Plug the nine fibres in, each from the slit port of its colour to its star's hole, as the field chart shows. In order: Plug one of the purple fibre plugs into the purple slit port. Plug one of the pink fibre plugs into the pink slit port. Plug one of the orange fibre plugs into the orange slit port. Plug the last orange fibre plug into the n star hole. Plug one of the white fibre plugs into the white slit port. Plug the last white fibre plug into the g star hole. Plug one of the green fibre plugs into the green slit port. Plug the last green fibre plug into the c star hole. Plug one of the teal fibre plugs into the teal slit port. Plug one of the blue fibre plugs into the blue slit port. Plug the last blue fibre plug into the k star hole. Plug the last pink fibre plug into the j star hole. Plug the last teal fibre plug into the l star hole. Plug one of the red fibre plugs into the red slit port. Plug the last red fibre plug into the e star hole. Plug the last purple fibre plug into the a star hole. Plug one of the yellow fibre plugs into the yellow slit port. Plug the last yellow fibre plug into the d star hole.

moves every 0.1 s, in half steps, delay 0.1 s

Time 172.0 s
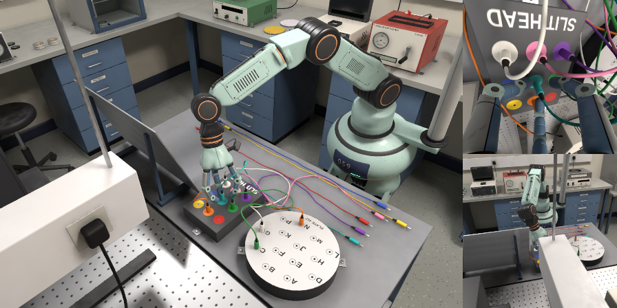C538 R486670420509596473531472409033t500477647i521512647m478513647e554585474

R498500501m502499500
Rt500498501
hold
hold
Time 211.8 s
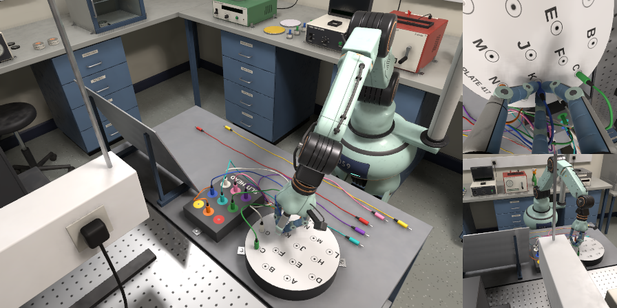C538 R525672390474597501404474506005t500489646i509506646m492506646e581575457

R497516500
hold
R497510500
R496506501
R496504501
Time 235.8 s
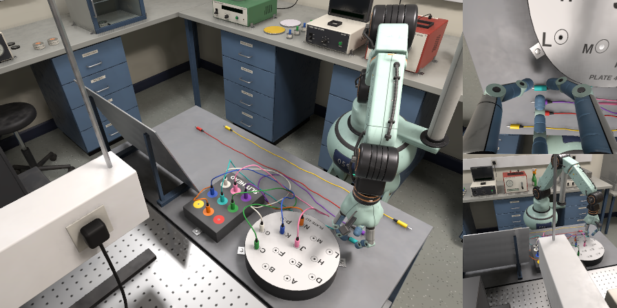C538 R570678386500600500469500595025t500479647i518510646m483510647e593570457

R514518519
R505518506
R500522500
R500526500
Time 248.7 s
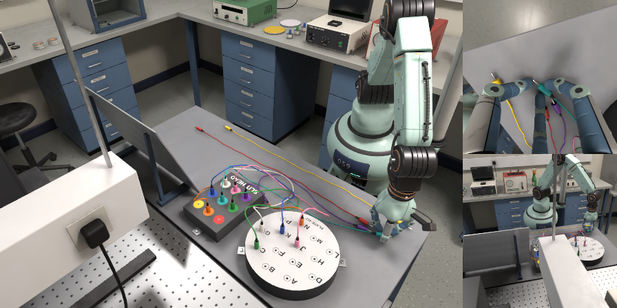C538 R595684394501600500400501499022t500477646i516508646m485509646e601565460

R484476509493514470500
R481488511490520458500
R480496510488524452500
R481496508488524449500
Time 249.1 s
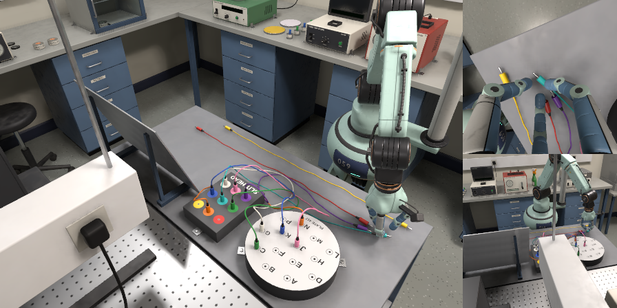C538 R592680396524597493404525509022t500477646i516508646m485509646e594564464

R481498508488524449500
R481500508486524451500
R483500510485524449500
R483502510486522451500
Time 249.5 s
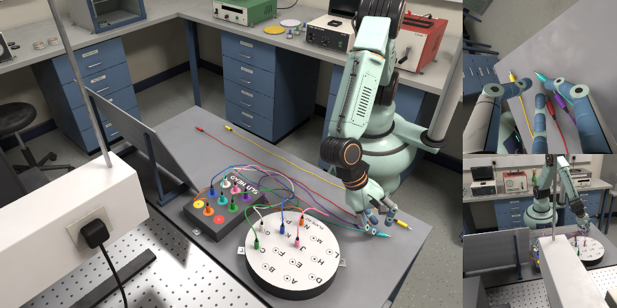C538 R589679397555580477422559521022t500477646i516508646m485509646e584568464

R480502510487524448500
R478502511488522452500
R475500516491516467500
R473500517496508481500
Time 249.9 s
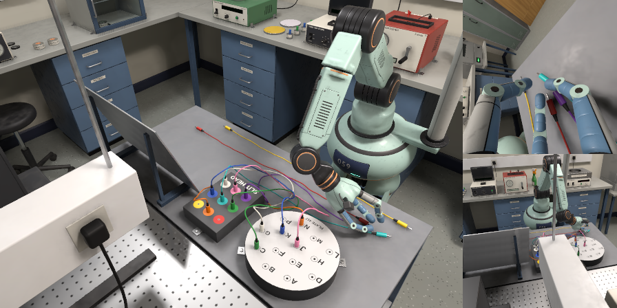C538 R585679399574554460451584524022t500477646i516508646m485509646e572576463

R481500511
hold
R500500500500500500500
hold
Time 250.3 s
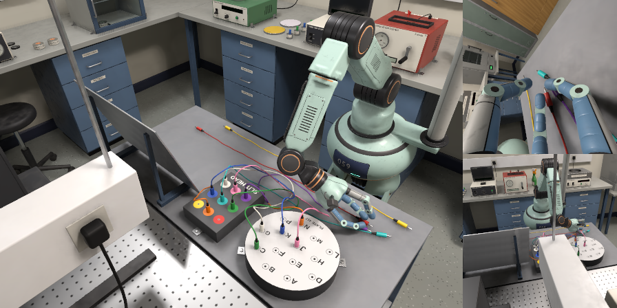C538 R582679401576550458457587524022t500477646i516508646m485509646e570577464

R503500498
R515502489
R528504480
R536510474500502500500
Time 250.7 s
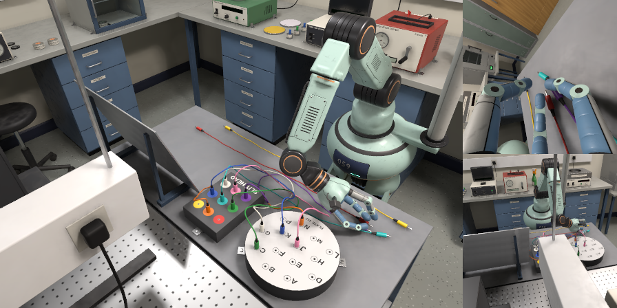C538 R585679399576550458457587524022t500477646i516508646m485509646e571577462

R537516473
R529522479500502500500
R516524488
R509524496
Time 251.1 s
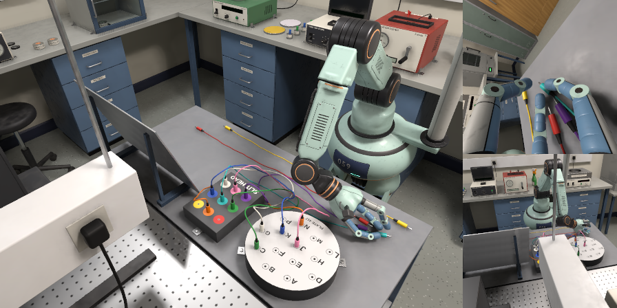C538 R591683394575550457457587525022t500477646i516508646m485509646e573580458

R504518499
R503512500i499501500m499500500
Ri499506501m499504501
Ri498510502m498508502
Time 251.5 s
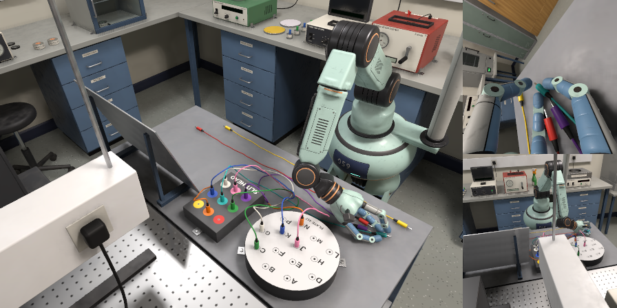C538 R591685394575550457457587525020t500477646i515504646m486505645e572580458

Ri498514502m497512503
Ri499515503m497516503
R503508500i499516502m497518503
Ri489505500m509505501
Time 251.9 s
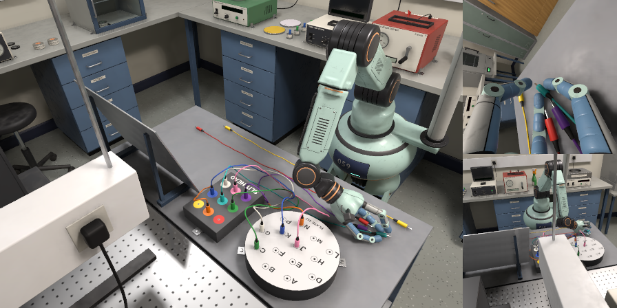C538 R591684394575550457457587524021t500477646i515507647m485507647e572580458

Ri482496491m517496492
hold
Ri488498493m512499493
Ri489502495m512502494
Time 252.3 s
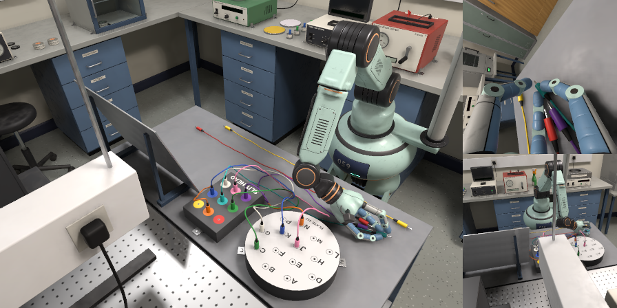C538 R591685394575550457457587525014t500477646i510502644m488503645e572581457

Ri490504496m512503495
hold
hold
hold
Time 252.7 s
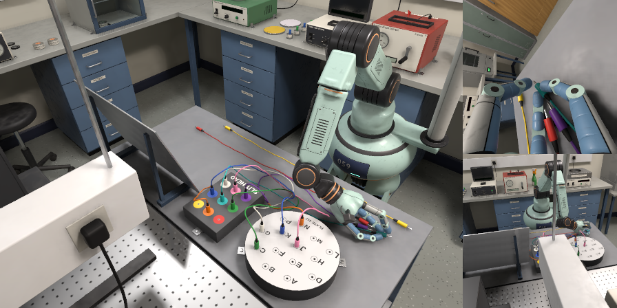C538 R591685394575550457457587525014t500477646i510503644m488503645e572581457

hold
Ri484494490m516494490
Ri484495490m516495490
hold
Ri485498492m516498492
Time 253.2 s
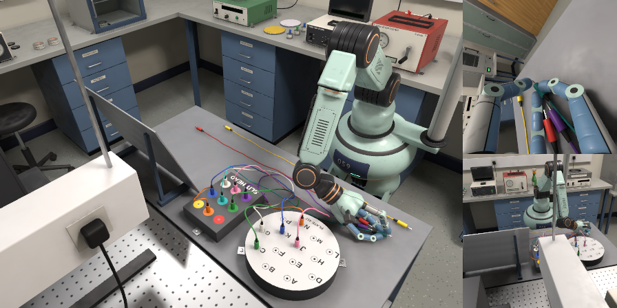C538 R591686394575550457457587525014t500477646i510500643m488500644e572581457

hold
hold
Ri486498492
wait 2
R494484502
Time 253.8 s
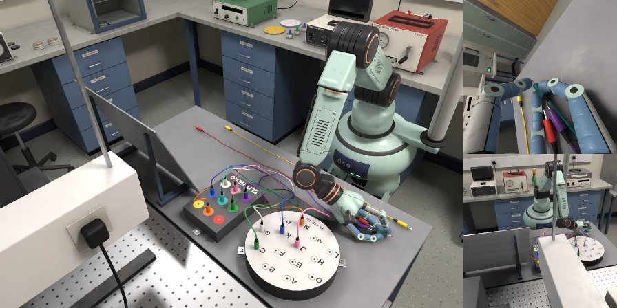C538 R591686394575550457457587525014t500477646i510500642m488500644e572581457

R489468505500500503500
R485452506499494516500
R481442504499486530500
R477442499500480542500
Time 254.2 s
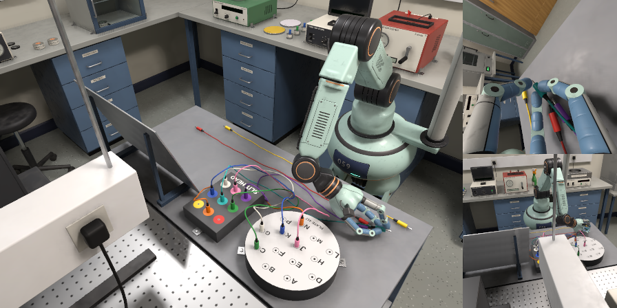C538 R589678395573555459450583523014t500477646i510500642m488500644e577573463

R475446493500478547500
R473450487499476550500
R471456484500476552500
R472460481500476552500
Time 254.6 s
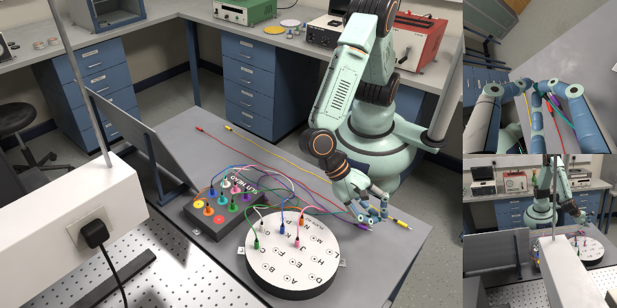C538 R582667394554578469421560512014t500477646i510500642m488500644e587563470

R473464480500476552500
R472466478499476553500
R472468478497476551500
R472470476497476551500
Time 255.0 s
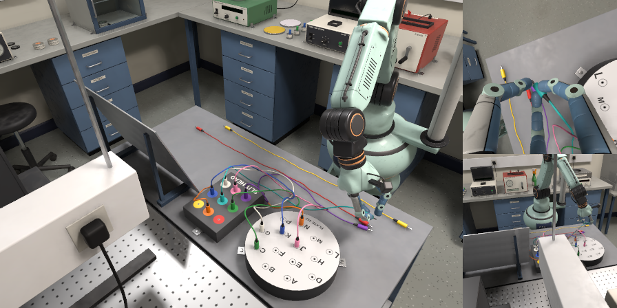C538 R575660390526594476403525496014t500477646i510500642m488500644e594559473

R472474476499476553500
R470476475500478552500
R467480475500478552500
R466488473499476553500
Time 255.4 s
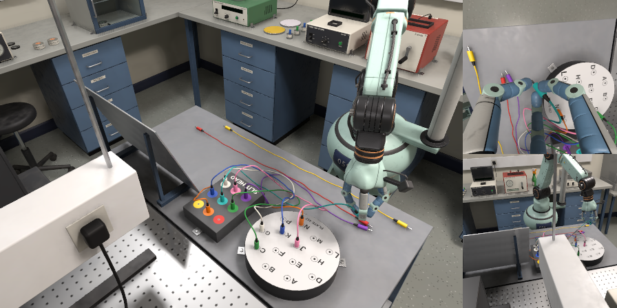C538 R568654385492597477403487479014t500477646i509500642m488501644e598558474

R463496473499476553500
R461514474499478553500
R465530476499478550500
R473544480501482539500
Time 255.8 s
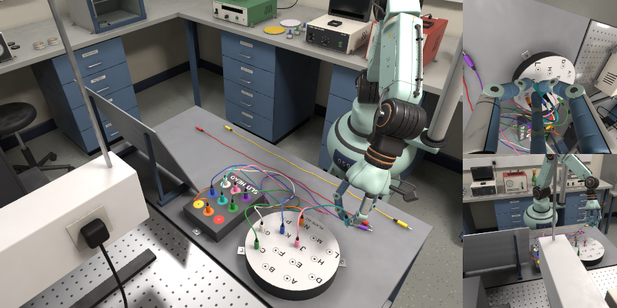C538 R559654378461588472420452463014t500477646i509500642m488501644e600559470

R478554486500488527500
R483550493
R486538495
R492522499
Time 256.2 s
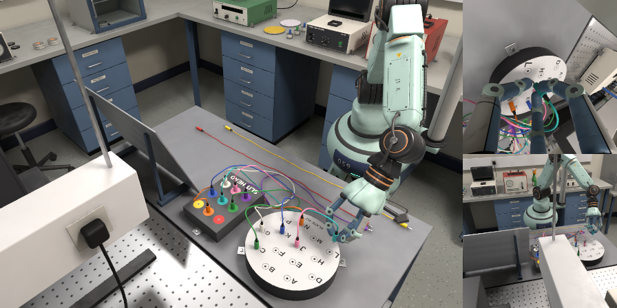C538 R554664375449580468432440458014t500477646i509500642m488501644e599563463

hold
hold
hold
R503510500494500499500
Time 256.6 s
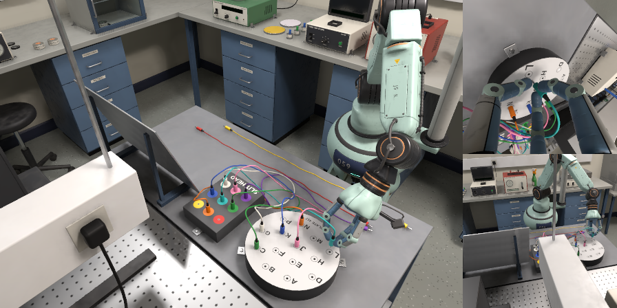C538 R553665375449580469432440458014t500477646i509500642m488501644e599564463

R508520501489500498500
R506518501
R501510502
R496506501
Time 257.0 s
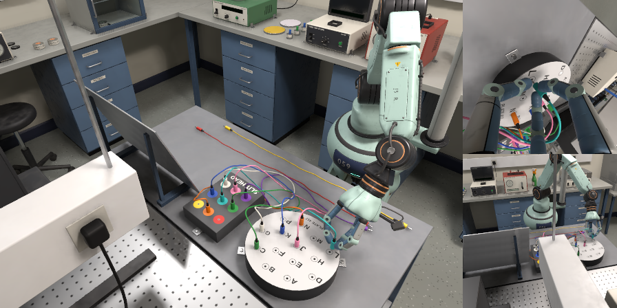C538 R554669375450579465431439461014t500477646i509500642m488501644e598564463

R493506500
R494506499
R497506500
R500506500
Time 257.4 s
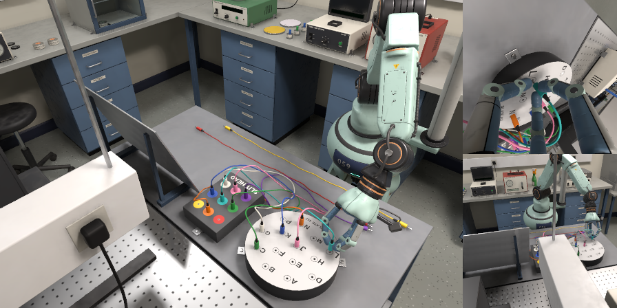C538 R553670375450579465431439461013t500477646i509499642m488501644e598565462

R501508502
R501510502
R501512502
R501510502500500500500
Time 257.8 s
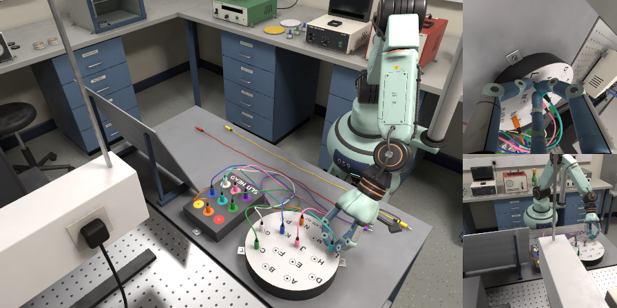C538 R554671375450579464431439461012t500479646i510499642m488501644e598565461

R500508500t500497501i486498492
Rt500495503
Rt500493503i485497491
Rt500491504i504503500m498502499
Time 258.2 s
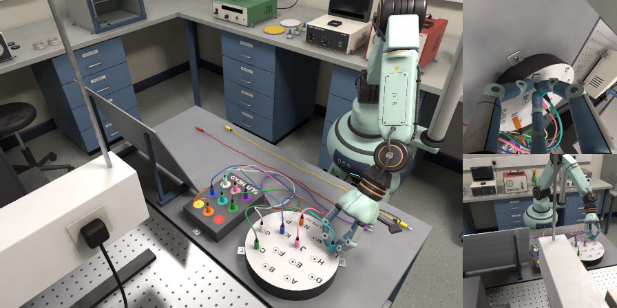C538 R554671375450579464431439461011t500480646i510499642m488502644e598565461

Rt500489504i507504499m493504499
Rt500487504m493504499
Rt500485504i507504499m493504499
Rt500483504i509505501m492505500
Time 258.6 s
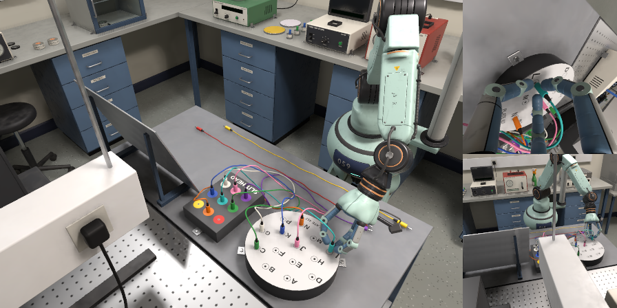C538 R554671375450579464431439461021t500480646i516503641m482505643e598565461

Rt500482504i508505502m495503501
Rt500482504
Rt500482504i502501501
hold
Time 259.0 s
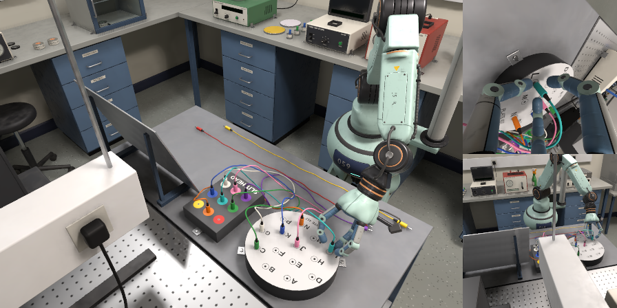C538 R553671375450579464431438461032t500478645i523507642m477508644e598565461

hold
R494506499511500487500t500500501i500506504m501504503
R490502497523500474500
R488498494529500465500t500500501i499505503m502503502
R490494493531498461500i497500501m503500501
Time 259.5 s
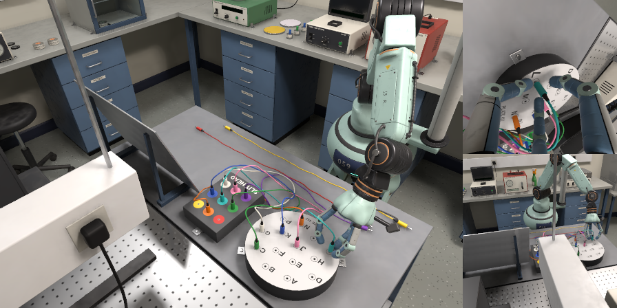C538 R552671375463590476423456454034t500478646i524513646m478512646e595567459

R494492492526498464500i496498500m503499500
R499496496513498481500t500501500i499500500m501500500
R502498499t500505498i496498498m505497497
Rt500499500i499499500m501500500
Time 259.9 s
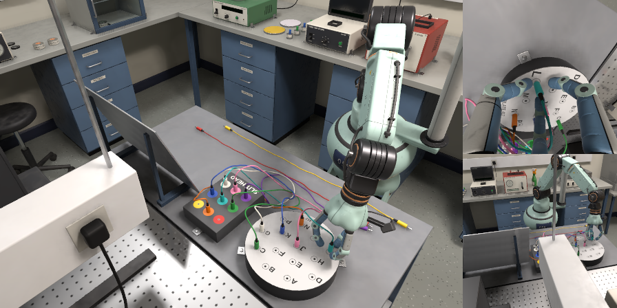C538 R552670374478597486418474449029t500479646i521512646m480511646e591571456

hold
Rt500497501
Rt500504501i497498501m503498501
R498500501t500504500
Rt500505500i496498500m504497500
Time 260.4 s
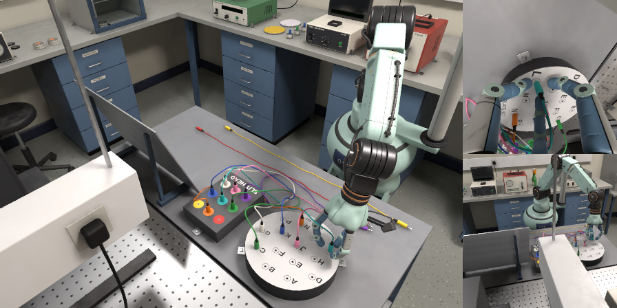C538 R552670374478597486418474449026t500480647i519511647m482511647e591571456

Rt500505500i495497500m505497500
Rt500505500i495497500m505497500
Rt500505500i495498500m505497500
Rt500501500i495497500m505497500
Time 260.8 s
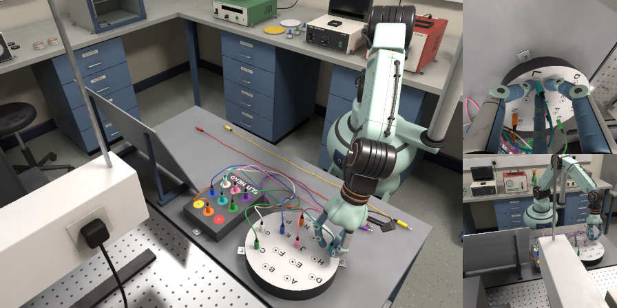C538 R552670374478597486418474449014t500485647i514508647m487507647e591571456

Ri495497500m506497500
Ri499499499m506497499
Rt500507497i493496496m507496496
R500504500t500518492i480489487m520489486
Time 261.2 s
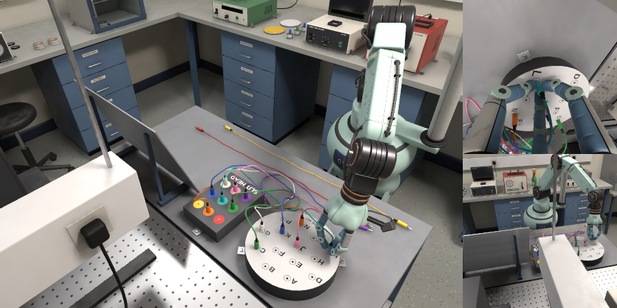C538 R552670374478597486418474449010t500485647i512506647m491505648e591571456

R500506500t500522488i474486481m525486480
R500510500i475486482m524486481
R499516498t500522487i473484479m526484478
R497518500t500524485i470482476m529483475
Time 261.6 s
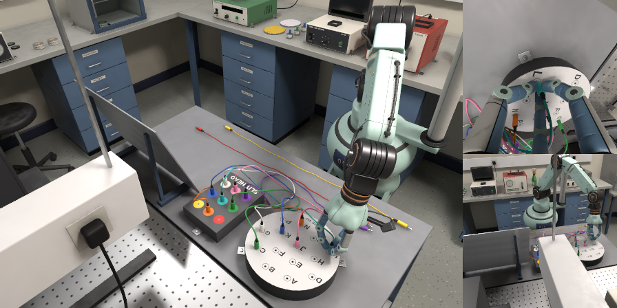C538 R552671375478597486418474449006t500488646i510506646m492505646e591571456

R497520500t500526483i468481472m531481471
R499522498m531481472
hold
R498512497
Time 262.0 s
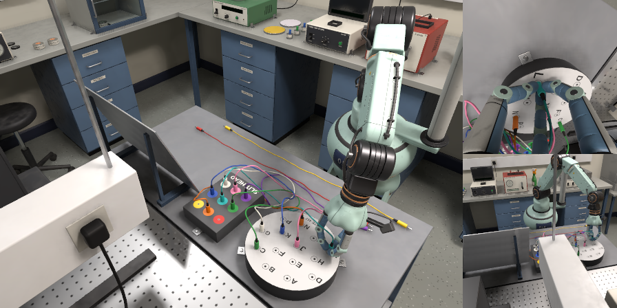C538 R552673375478597486418474449005t500489646i509507646m493506646e591572455

R498506497
R498502497
hold
hold
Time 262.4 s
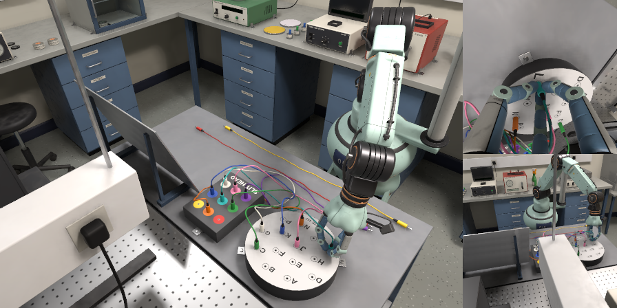C538 R552673375478597487418474449005t500489646i509506646m493505646e591572455

Rt500497498i497498496m502498496
Rt500491497i507504499m493504499
Rt500491497
Rt500490497i507506499m494506499
R501500502t500494501i504503501m495504501
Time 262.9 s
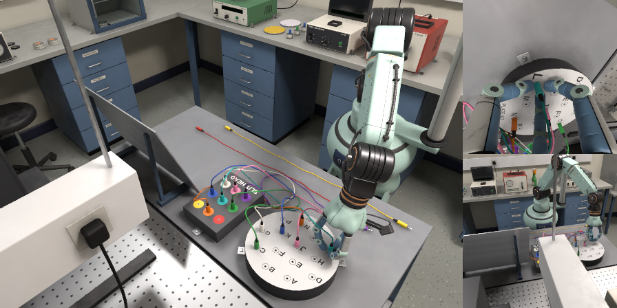C538 R552673374478597486418474449021t500479643i515510645m487509645e591572455

Rt500498504i500500502m498501502
Rt500501504i499498502m499499502
Rt500502504i498498501m501498501
Rt500502503
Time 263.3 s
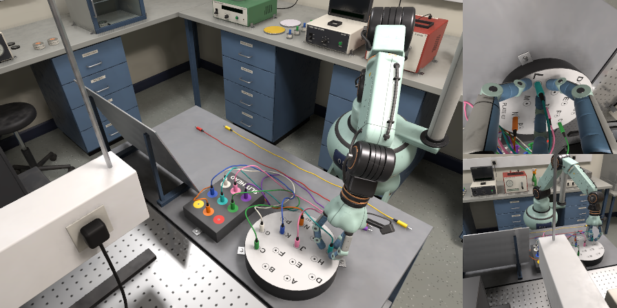C538 R552672375478597486418474449023t500478646i516510646m485510647e591572455

Rt500502503i499499500
Rt500500502
Rt500497501
R497502500t500493500
